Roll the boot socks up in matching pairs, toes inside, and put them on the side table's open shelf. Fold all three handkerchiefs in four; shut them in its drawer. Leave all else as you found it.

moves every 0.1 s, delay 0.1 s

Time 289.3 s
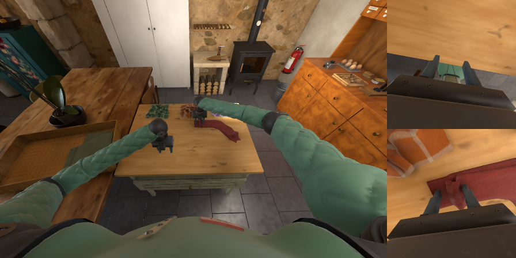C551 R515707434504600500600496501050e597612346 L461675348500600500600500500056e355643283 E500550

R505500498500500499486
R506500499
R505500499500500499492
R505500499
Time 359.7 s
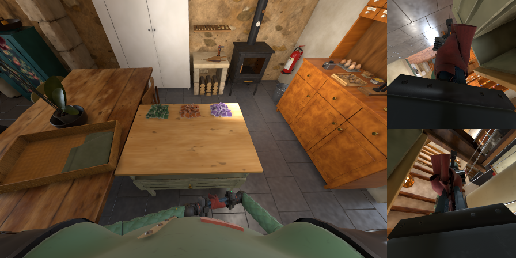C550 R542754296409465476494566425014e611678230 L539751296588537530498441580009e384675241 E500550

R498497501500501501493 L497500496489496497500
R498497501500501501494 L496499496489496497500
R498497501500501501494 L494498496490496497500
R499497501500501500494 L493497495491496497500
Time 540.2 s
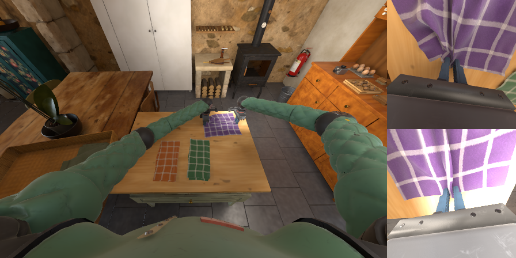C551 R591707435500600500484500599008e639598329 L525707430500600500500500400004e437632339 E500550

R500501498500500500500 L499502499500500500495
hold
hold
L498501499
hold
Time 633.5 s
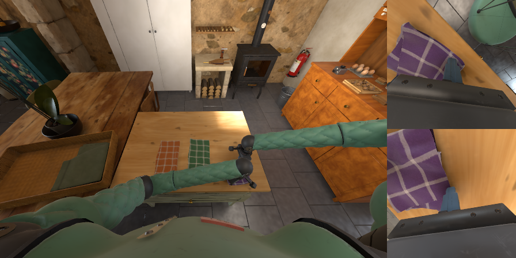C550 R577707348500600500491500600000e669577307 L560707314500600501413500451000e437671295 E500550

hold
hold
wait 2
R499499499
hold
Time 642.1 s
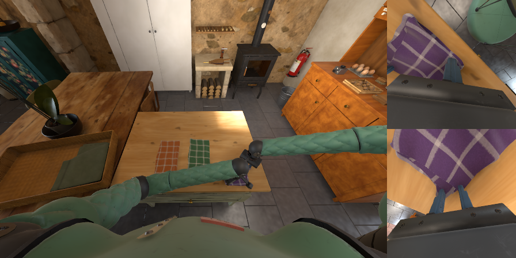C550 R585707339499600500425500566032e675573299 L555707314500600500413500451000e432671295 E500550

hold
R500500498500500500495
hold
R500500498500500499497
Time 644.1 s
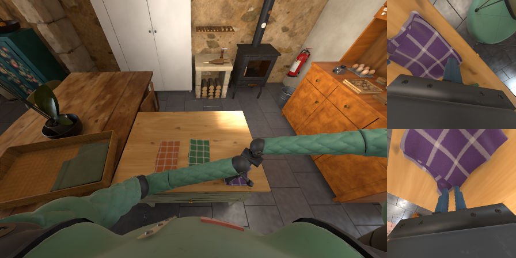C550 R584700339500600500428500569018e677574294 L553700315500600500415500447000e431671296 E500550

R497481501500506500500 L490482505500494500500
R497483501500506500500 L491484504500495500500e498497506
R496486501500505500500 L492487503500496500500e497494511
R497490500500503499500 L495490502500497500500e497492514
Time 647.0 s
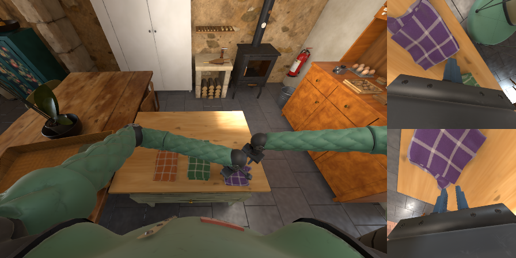C551 R583692340501600500435500576021e679571292 L549692317500600501420500439000e427626343 E500550

hold
hold
R496498500500501500500 L495498502500498500510
R492497501500503500504 L491498505500496500509
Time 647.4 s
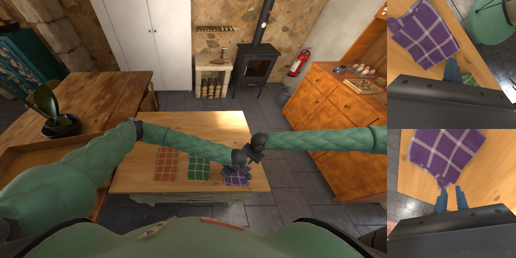C551 R583692340500600500435500576021e679571292 L549692317500600500421500439000e427622346 E500550

R485496503500506500500 L484497509500493500500e484497500
R480495505500509500509 L477496513500490500508e477496499
R475494506500511500500 L471495518500487500500e469497497
R471494507500513500505 L467494521500484500518e465497495
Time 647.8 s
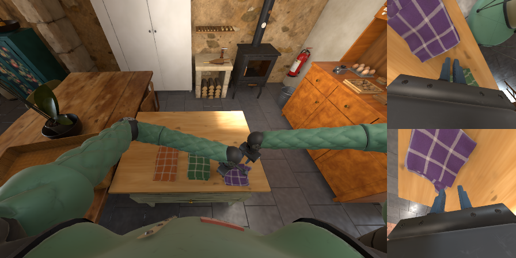C551 R578691342500600500442500581030e676572296 L543691321500600500427500432008e420621346 E500550

R470494507500513500500 L466494521500484500500
R470494507500513500505 L466494521500485500509
R469495507500513501500 L466495521500484499500
R469496507500513501507e479509525 L466496521500484499508
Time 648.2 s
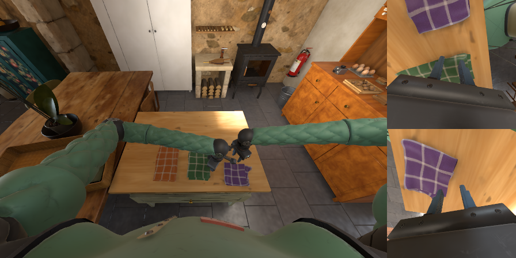C551 R564688345500600500461500592040e669577307 L528689332500600500447500415035e401619342 E500550

R467498507500513500500 L466498522500485500500
R465498507500513501506 L466499523500486500507
R465500507500513501500 L467501522500486499500
R464502506500512501506 L466502521500486499508
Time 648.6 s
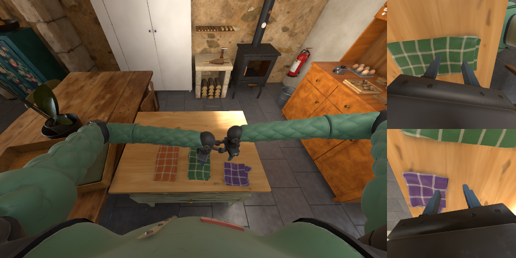C551 R550688349499600499480500598053e660582317 L513688342501600500468500405050e386617336 E500550

R464502506500512501500e474514523 L468503520499487499500
R465504505500512501505e473514522 L470504520499487499506
R467508505500510501500 L475508518500489499500
R471512505501508501500 L481512515501491499500
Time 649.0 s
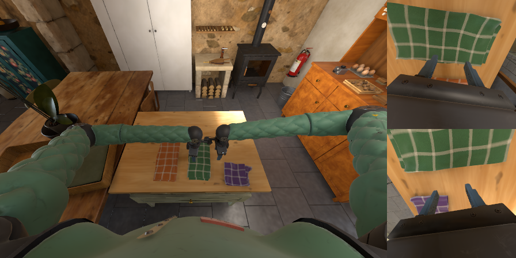C551 R536690352497600499498501600064e649588326 L501690351503600499487499401064e376616330 E500550

R477517503501506501500 L490517509500494500500
R484518501 L499518504500497500500
R490515500500501501500 L503516501e507506501
R494509499 L503510499
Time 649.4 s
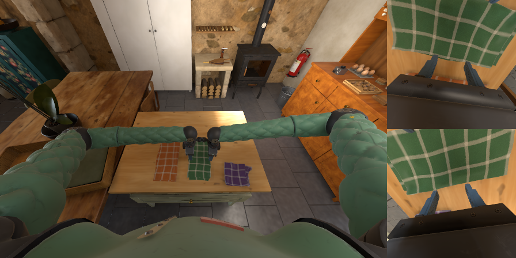C551 R527698353496600500505500600064e643595329 L498698355504600499495499400064e375619328 E500550

R498504499
hold
hold
L500499499
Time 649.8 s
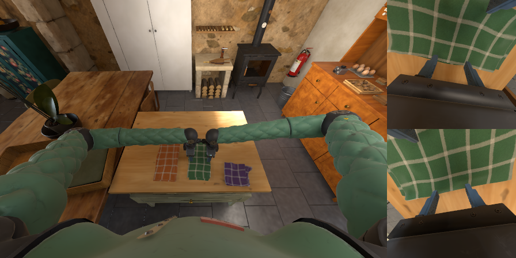C551 R526700353496600500505500600064e642596329 L498700355503600499495500400064e376619329 E500550

hold
hold
hold
R500499500
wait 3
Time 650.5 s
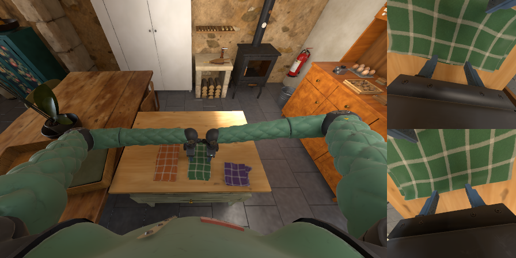C551 R526700354496600500505500600064e642596329 L498700355503600499495500400064e376619329 E500550

R499501498 L499500500
R499503498 L499502500
R499506497 L500505499500499500500
R498507497 L500507499
R498506497 L500506499
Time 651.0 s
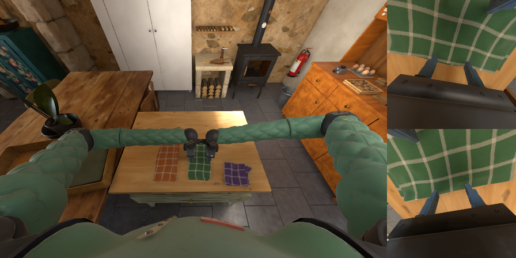C551 R526701353496600500505500600064e642597329 L498701355503600499495500400064e376620328 E500550

R499504498 L500504499
hold
hold
hold
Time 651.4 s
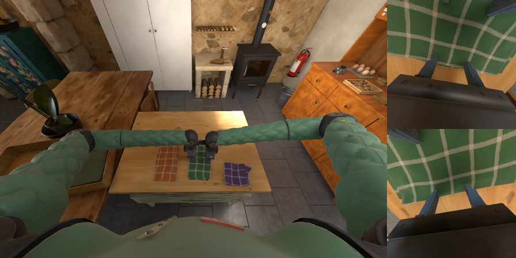C551 R526704353496600500505500600064e641599329 L499704355503600499495499400064e377621328 E500550

hold
R499499499
L499499499
R499500499 L499500499
R499501499 L499501499
R499501499e495499504 L499502499
R500502499 L500502499
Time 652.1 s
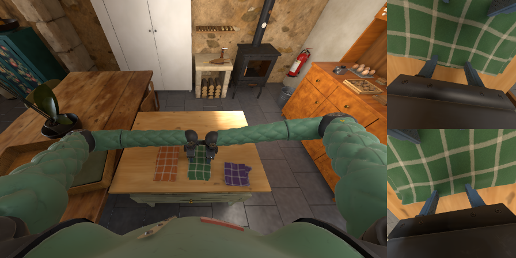C551 R526705353496600500505500600064e641599329 L498704355503600499495499400064e377621328 E500550

R500502499 L500502499
R500504498 L499503499
R499503499 L499503499
R499503499 L500503499
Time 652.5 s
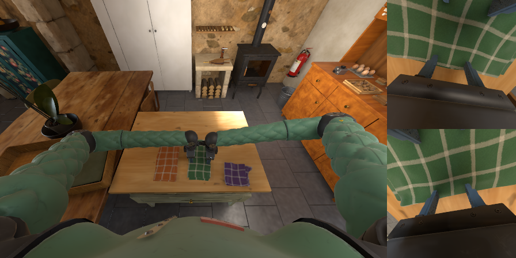C551 R526706353496600500505500600064e640599329 L498706355503600499495499400064e377622327 E500550

R499503499 L500503499
R500498499 L499499499
hold
hold
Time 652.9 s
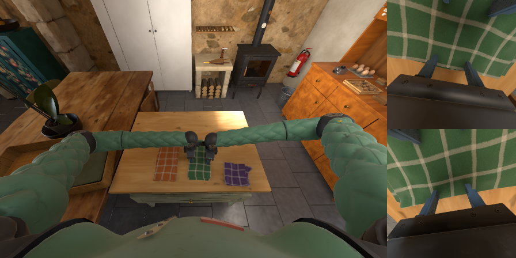C551 R526707353496600500505500600064e640600329 L498707355503600500496500400064e377623328 E500550

L500499499
hold
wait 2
R499500499
R499500499500500499490 L500500499500500500490
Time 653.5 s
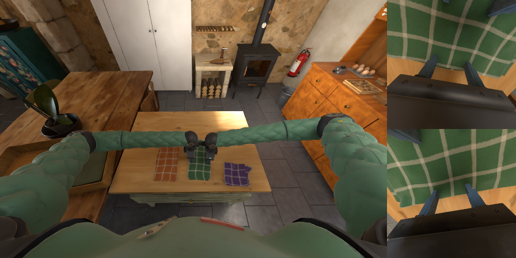C551 R526707353496600500505500600064e640600329 L498707355503600499496500400064e377623327 E500550

R500500499500500499490 L500501499500500500490
R500501499500500500490 L500501499500500499490
R500501499500500500503 L499501499500500499503
R500501499500500500494 L499502499500500500494
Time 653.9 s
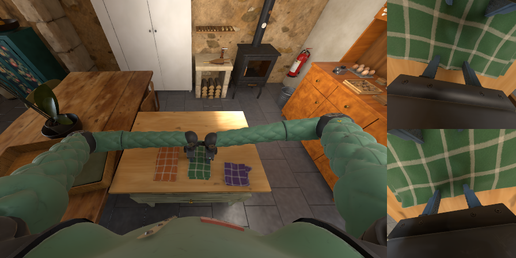C551 R525707353496600500505500600054e640600329 L499707355504600500496500400054e377623327 E500550

R500501499500500500490
R500501499500500500490 L499501499500500500490
hold
R500501499500500500494 L499502499500500500494
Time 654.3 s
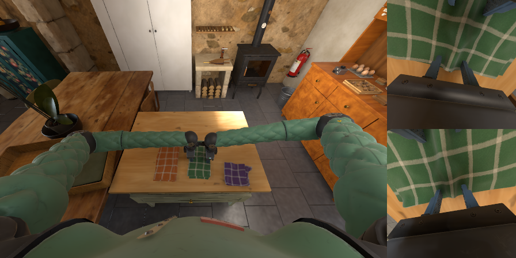C551 R525707353496600500505500600047e639600330 L499707355504600500496500400047e377623328 E500550

hold
L499501499
hold
R500501499500500500492 L500501499500500500492
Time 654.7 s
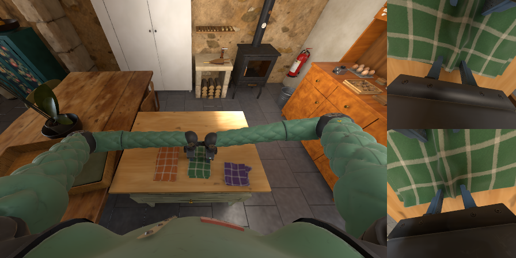C551 R525707353496600500505500600041e640600330 L499707355504600500495500400041e377623328 E500550

hold
R500501499500500500493 L499501499500500500493
hold
R500501499500500500492 L499502499500500500493
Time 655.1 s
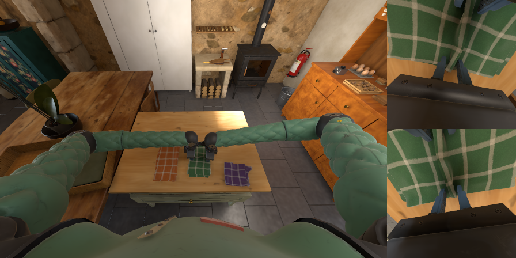C551 R525707353496600500505500600027e640600330 L499707355503600500495500400026e377623328 E500550

hold
R500501499500500500493 L499501499500500500492
hold
R500501499500500500495 L500502499500500499494
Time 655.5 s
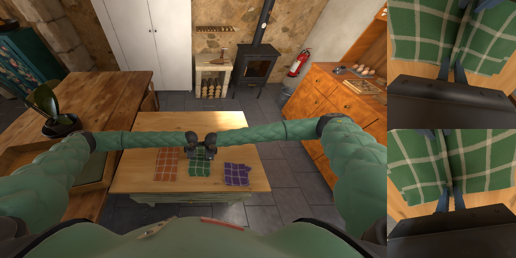C551 R525707353496600500505500600013e639600330 L499707355503600500495500400013e377623328 E500550

hold
L499501499500500500494
L499501499500500500494
hold
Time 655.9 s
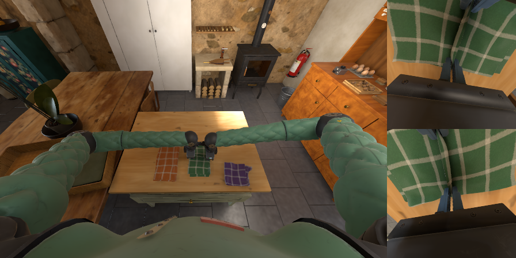C551 R525707353496600500505500600007e640600330 L499707355504600499495500400007e377623328 E500550

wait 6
L499502499
hold
hold
L499501500
hold
hold
L499502499
hold
L499501499
hold
R500502498
hold
R500501499
L499502499
hold
L499501499
hold
hold
hold
L499502499
hold
L499501499
hold
hold
hold
L499502499
hold
hold
L499501499
hold
hold
hold
L499502499
hold
L499501499
hold
hold
hold
L499502499
hold
L499501499
hold
hold
hold
hold
hold
R500500498 L499500499
R500499498
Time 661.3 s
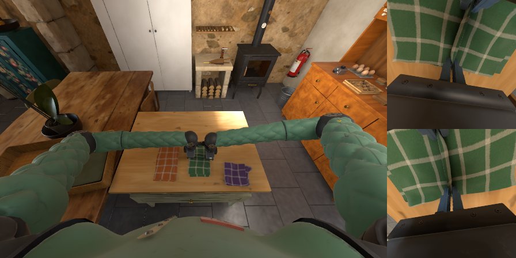C551 R525707353496600500505500600007e639600330 L499707355504600500495500400007e377623327 E500550

R500499499500500500495 L499499499
R500498499 L499498499
hold
hold
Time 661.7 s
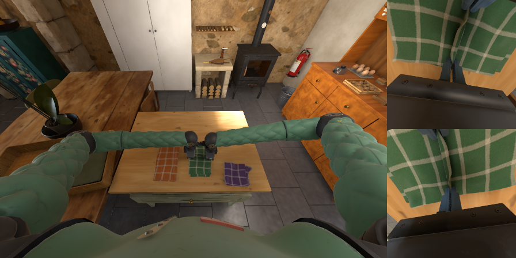C551 R525707353496600500505500600002e640600329 L499707355504600499495500400007e377623327 E500550

hold
hold
L499499499500500500505
hold
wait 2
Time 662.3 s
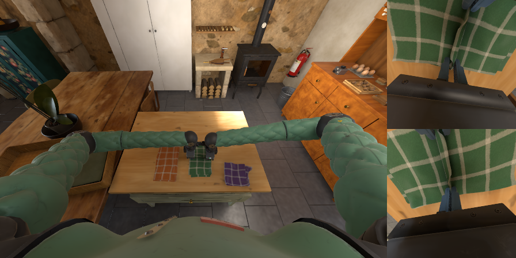C551 R525707353496600500505500600002e640600329 L498707355504600499495499400012e377623327 E500550

L500499500500500500494
L500499500500500500494
L499499499500500500494
hold
L499499499
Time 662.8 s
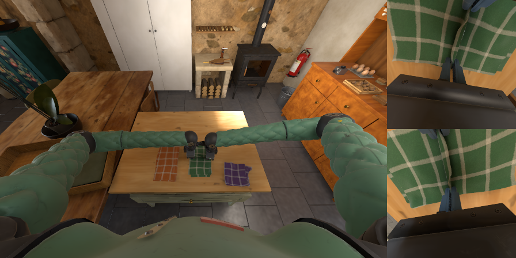C551 R525707353496600500505500600002e640600329 L498707355504600499496499400008e377623327 E500550

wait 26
L500499499501500500507
hold
L499499499
hold
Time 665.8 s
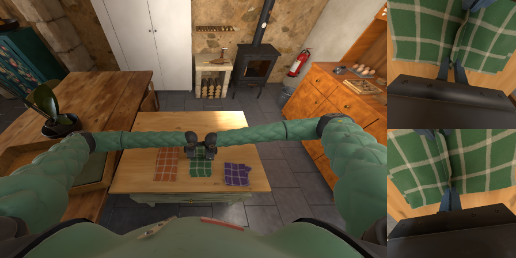C551 R525707353496600500505500600002e640600329 L498707355504600500496500400015e377623327 E500550

hold
hold
L500497499
L500495499
L499495499
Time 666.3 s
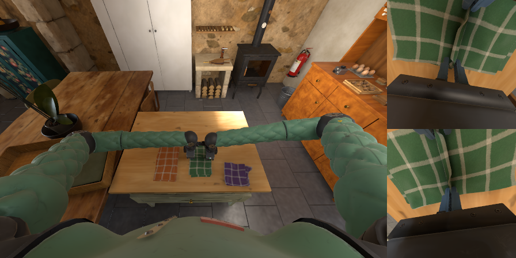C551 R525707353496600500505500600002e640600329 L499706355504600500495500400015e377622327 E500550

L499497499
hold
L500499499500500500485
hold
hold
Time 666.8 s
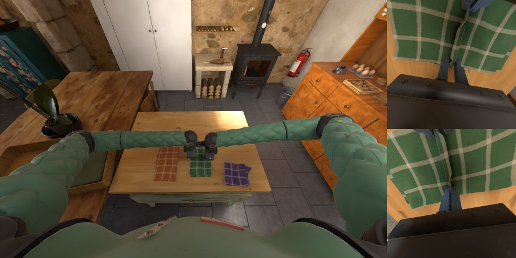C551 R525707353496600500505500600002e640600329 L498705355504600500496500400005e377622327 E500550

hold
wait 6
R500497499 L499497499
R500494499 L499495499
R500490499 L500491500
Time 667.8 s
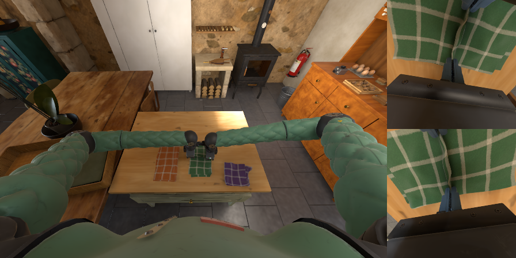C551 R526706353496600500505500600002e640599329 L498705355504600500495500400003e376622327 E500550

R500487499 L500487499
R499484499 L499483499
R499482498 L499482499
R500484499 L500484499
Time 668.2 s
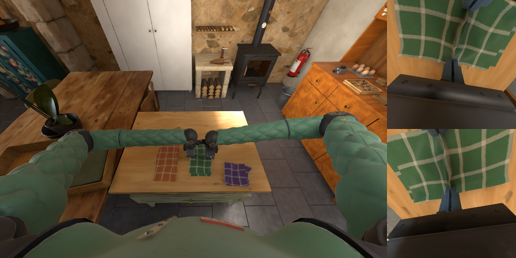C551 R525701353496600500505500600002e642596329 L498699355504600500496500400003e375620328 E500550

R500486499 L499486499
R500489499 L499489499
R500493499 L500493499
hold
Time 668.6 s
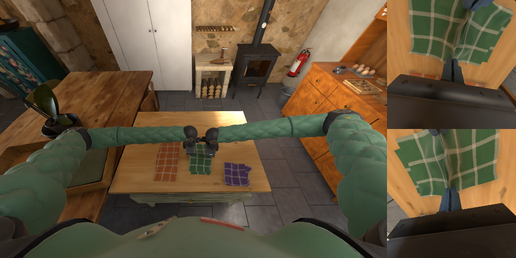C551 R526696352496600500505500600002e643595329 L498694355504600500496500400003e375618329 E500550

hold
hold
R499496500 L499496499
R499493500 L499493499
R500489500 L499489500500501500500
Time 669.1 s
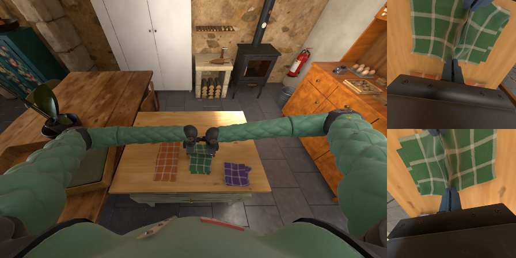C551 R526695353496600500505500600002e643594329 L498694355504600500495500400003e375618329 E500550

R500486500500501500500 L499486501
R500481502e501489504 L499481501
R500478503 L499478501500500501500
R500476504 L499476502
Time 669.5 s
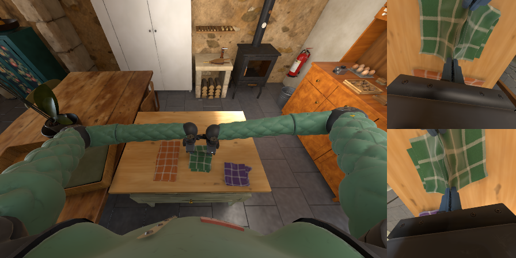C551 R526688354496600500506500600002e644589330 L498687356504600500495500400003e374615330 E500550

R499478503 L500478503e501488508
R499477505501499499500 L499477504
R500477507 L499477505500499500500
R500478508500499500500 L499478505500498500500
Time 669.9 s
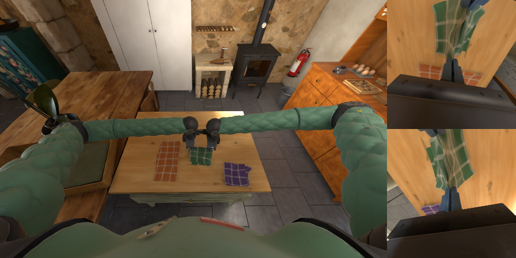C551 R526679356497600501505500600002e645585331 L498678357503600500495500400003e373610333 E500550

R500479508500498500500 L500479506500498500500
R500481507500498500500 L500481506500498500500
R499484506500498500500 L499484505500498500500
R499488504 L499489503
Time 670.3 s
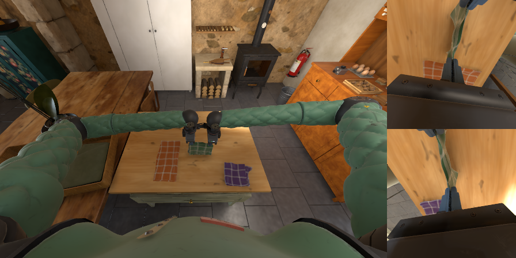C551 R526671359496600500502500600002e646581331 L498670360504600500498500400003e373607335 E500550

R499493502 L499493501
R500497500
hold
hold
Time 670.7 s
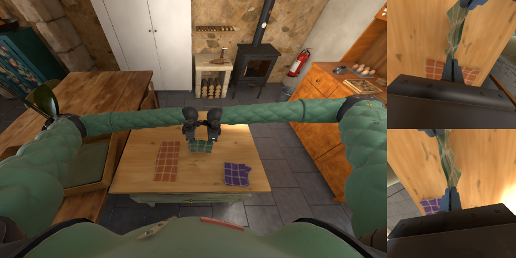C551 R526669361496600500502500600002e646580331 L498667361503600500498500400003e373606335 E500550

hold
hold
hold
hold
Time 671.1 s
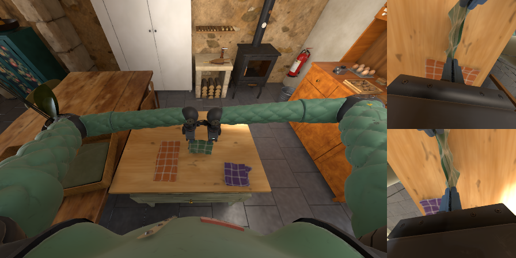C551 R526669361496600500502500600002e646580331 L498668361503600500498500400003e373606335 E500550

hold
hold
hold
hold
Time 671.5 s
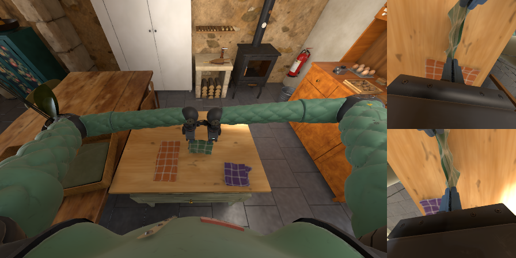C551 R526669361496600500502500600002e646580331 L498668361503600500498500400003e373606335 E500550

hold
hold
R499501499 L499501499
R499505499502499499500e496500504 L499504499502499500500
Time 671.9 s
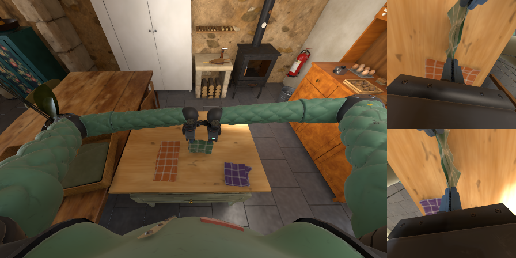C551 R526669361496600500502500600002e646580331 L498668361503600500498500400003e373606335 E500550

R499510497504499499500 L500509497504499500500
R499513495506500500500 L499514493506500500500
R500516490508500500500 L499517489508500500500
R500517487509499500500 L500517486510500500500
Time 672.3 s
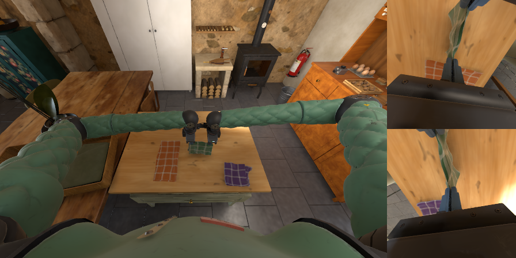C551 R526673360497600505501495600002e645581331 L498672360503600505499505400003e373608333 E500550

R500518484510500500500 L500517483510500500500
R499516482509500500500 L500516481509500500500
R499516480509500500500 L499516480509500500500
R499515480508500500500 L499515481508500500500e500510494
